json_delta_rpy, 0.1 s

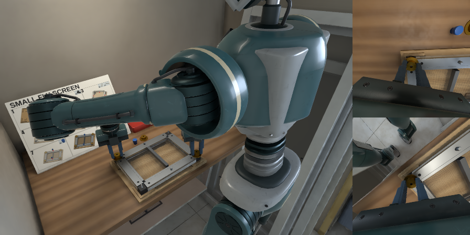R 233 4 879, 0 0 -100, 54 84 0, 23. L 457 231 878, 0 0 -100, -38 -92 0, 23. Base. Camera -208 524 1479, 61 -58 -54, -71 -71 -4

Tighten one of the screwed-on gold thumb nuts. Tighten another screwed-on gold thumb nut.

{"right": {"grip": 0.15}, "left": {"grip": 0.14}}
